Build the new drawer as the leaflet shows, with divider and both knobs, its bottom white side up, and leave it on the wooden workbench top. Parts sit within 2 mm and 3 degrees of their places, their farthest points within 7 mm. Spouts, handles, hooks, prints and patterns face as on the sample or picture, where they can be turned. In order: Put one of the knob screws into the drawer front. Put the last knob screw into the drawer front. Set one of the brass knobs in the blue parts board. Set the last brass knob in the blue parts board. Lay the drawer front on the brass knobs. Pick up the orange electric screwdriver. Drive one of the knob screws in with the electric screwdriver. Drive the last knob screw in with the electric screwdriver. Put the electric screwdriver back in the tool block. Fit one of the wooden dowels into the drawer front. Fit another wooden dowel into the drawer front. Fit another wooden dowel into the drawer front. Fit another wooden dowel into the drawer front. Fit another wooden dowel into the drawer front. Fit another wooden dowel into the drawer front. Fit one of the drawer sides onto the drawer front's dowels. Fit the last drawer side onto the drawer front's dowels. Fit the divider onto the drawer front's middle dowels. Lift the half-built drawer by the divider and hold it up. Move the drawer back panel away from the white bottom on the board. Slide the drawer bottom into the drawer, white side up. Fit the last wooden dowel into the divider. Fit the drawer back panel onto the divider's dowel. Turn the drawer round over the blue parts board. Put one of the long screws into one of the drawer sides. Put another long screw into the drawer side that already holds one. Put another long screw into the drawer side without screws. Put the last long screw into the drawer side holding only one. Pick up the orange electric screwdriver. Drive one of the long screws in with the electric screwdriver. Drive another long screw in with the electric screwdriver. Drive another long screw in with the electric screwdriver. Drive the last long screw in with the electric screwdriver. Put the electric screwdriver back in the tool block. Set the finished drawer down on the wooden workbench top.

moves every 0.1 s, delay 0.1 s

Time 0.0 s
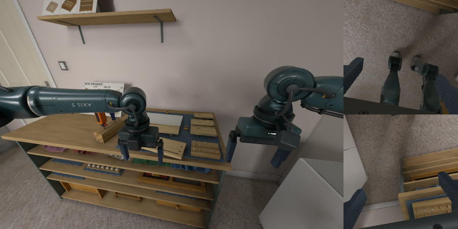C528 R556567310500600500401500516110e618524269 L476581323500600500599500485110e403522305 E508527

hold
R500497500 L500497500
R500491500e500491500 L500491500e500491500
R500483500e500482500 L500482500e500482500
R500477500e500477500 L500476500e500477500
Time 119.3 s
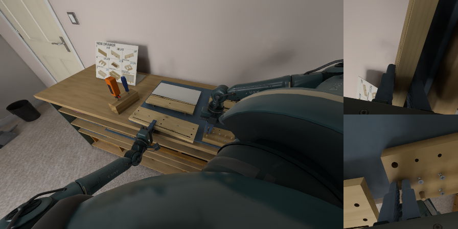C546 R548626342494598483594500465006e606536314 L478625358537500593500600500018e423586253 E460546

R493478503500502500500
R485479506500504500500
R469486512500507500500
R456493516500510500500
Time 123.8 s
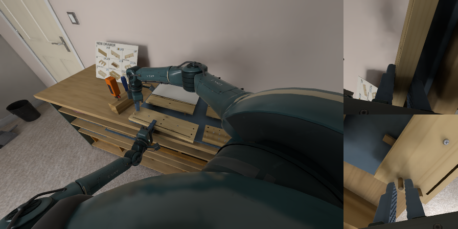C546 R450620381488599495542500409014e520550346 L478625358537500593500600500018e423586253 E460546

R502491502505500490500
R502495501503500494500
hold
hold
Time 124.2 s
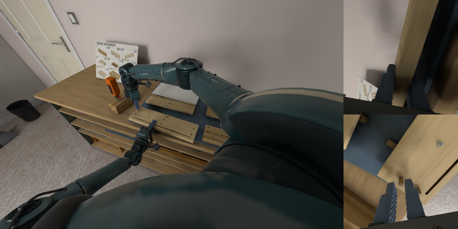C546 R451616381500600500542500409014e515547345 L478625359537500593500600500018e423586253 E460546

R500500500500500500486
hold
hold
hold
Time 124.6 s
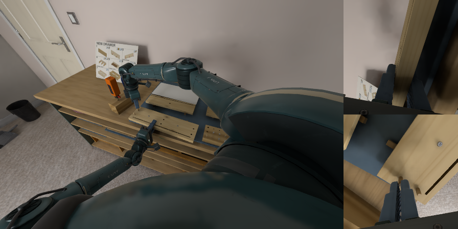C546 R451616381500600500542500409000e515547345 L478625359537500593500600500018e423586253 E460546

R500501500
R500504500
R500507500
R500509500499500499500
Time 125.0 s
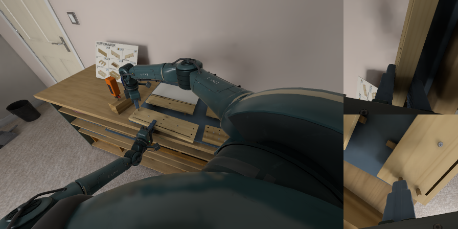C546 R451617381500600500541500409000e515547345 L478625359537500593500600500018e423586253 E460546

R501510500
R502513499
R502514499
R503516498
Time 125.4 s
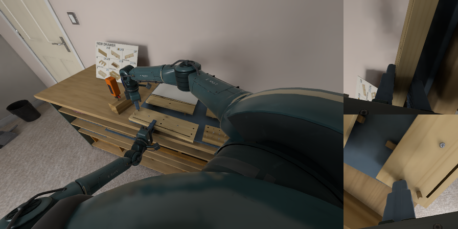C546 R450619381500600500541500409000e514548345 L478625359537500593501600500018e423586253 E460546

R503519498499500498500
R504519498
hold
hold
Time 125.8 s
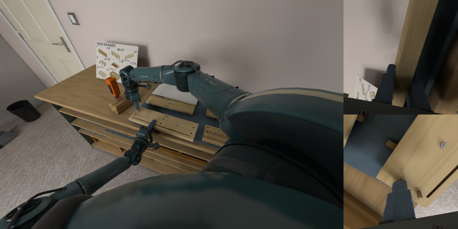C546 R450619382500600500541500409000e513549345 L478625359537500593502600499018e423586254 E460546

R504510498
R504501498499499499500
R506490497499498500500
R510482496500497501520
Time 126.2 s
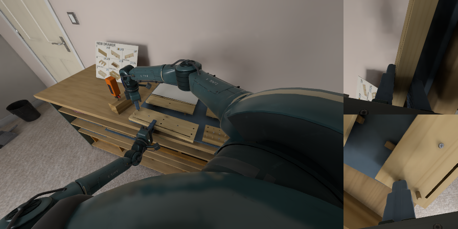C546 R451618380501600500542499409000e515548345 L478625359537500593500600500018e423586253 E460546

R523484490499494502500e537485511
R538494483498491501500
R546500479498490501500
R547501478498489502500
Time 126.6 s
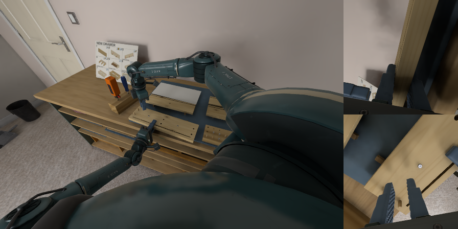C546 R463613375499600498551499414020e529543349 L478625358537500593500600500018e423586253 E460546

R547502477498489502500
R548502478497488502500
R548502478497488502500
R547501478498489501500
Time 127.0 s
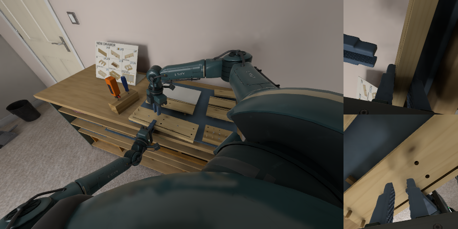C546 R484614365496600495565499424020e553542349 L478625358537500593499600500018e423586253 E460546

R547502477498489501500
R547502478497488501500
R547502479497488502500
R547502479498489502500
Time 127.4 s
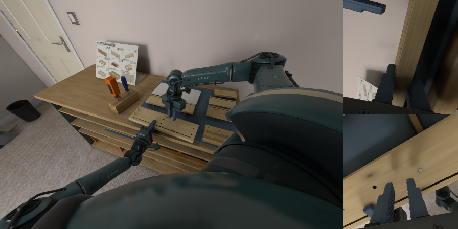C546 R504615355495599491577498436020e574542342 L478625358537500593500600500018e423586253 E460546

R547502478498489501500
R547502478498489501500
R547501478498489502500
R547502478498489502500
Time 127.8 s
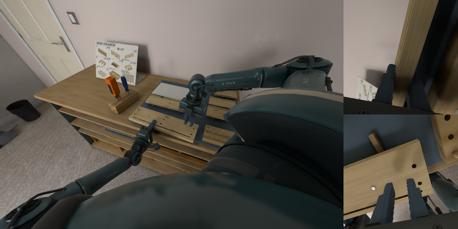C546 R524615345494599488586499450020e593540329 L478625358537500593500600500018e423586253 E460546

R545502480498489501500
R540503482498490501500e525494465
R527508487498494501500e515498477
R514512493499497500500
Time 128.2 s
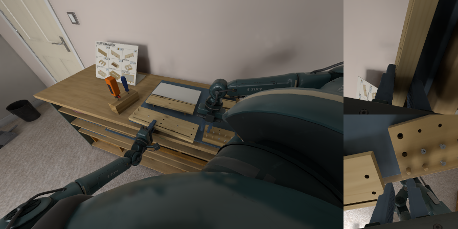C546 R543616337494599484593500463020e607536312 L478625359537500593500600500018e423586253 E460546

R505509499
R501504500
hold
hold
hold
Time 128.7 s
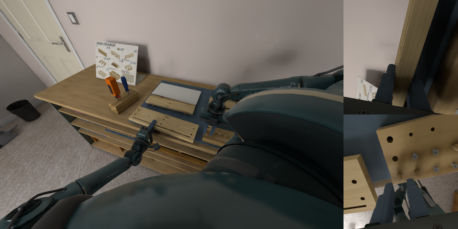C546 R545620336494598483594500465020e608536310 L478625358537500593500600500018e423586253 E460546

R500506500
R500512500500499501500
R500514500
R500512500500500500500
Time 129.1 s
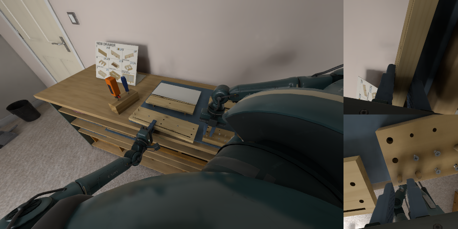C546 R545622336494598483594500466020e608536311 L478625358537500593500600500018e423586253 E460546

R500507501
hold
hold
R500500499500500500480
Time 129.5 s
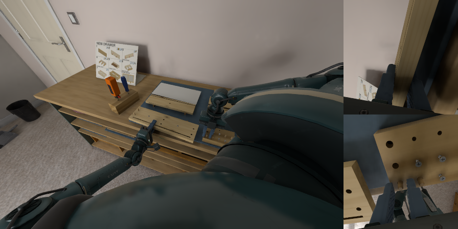C546 R545625336494598483594500466020e607537312 L478625358537500593500600500018e423586253 E460546

hold
hold
hold
hold
